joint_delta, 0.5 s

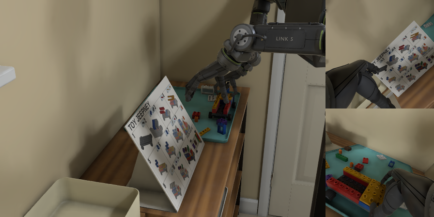R joints 57 93 -132 118 -55 -35 167, 260 -384 848, 16 35 -92, 92 -40 1, 35, tips 13 7 96, 13 72 97, 6 37 53, -8 36 47, -18 36 43. L joints 119 73 -121 121 78 -49 28, 483 259 1118, 0 0 -100, -91 42 0, 81, tips 13 10 103, 18 -89 104, 3 -90 105, -11 -90 102, -24 -88 86. Torso joints 830. Base. Camera 722 1302 1570, -10 -91 -41, -99 12 -1

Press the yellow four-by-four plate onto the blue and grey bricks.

R493475493478490487524486t500515498i502485497m500501500r500500500l500500500 L500496500498501500502500 B500500500
